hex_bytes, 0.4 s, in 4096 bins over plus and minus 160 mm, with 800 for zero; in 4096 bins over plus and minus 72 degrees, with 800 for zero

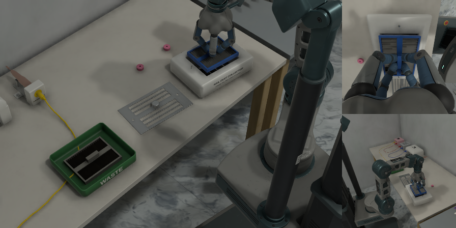R 143 1190 1313, 0 100 0, -12 0 -99, 16, tips 0 -16 157, 19 0 157, 0 19 157, -17 0 157. Camera 1290, 1 75 66, 100 -1 0

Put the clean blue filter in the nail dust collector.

7F7800877800800800FE9800800800800800800800800800800800800
